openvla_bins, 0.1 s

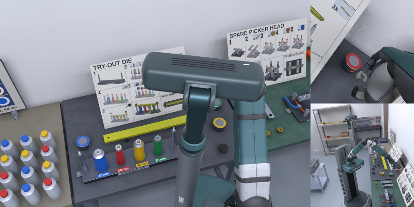R 232 -82 1482, 2 63 78, -7 -77 63, 8, tips 18 31 106, 18 64 107, 6 43 65. Base. Camera 1166, -1 -63 -77

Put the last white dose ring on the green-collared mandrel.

119 130 112 127 126 125 0 128 129 127 128 128 128 128 129 128 128 128 128
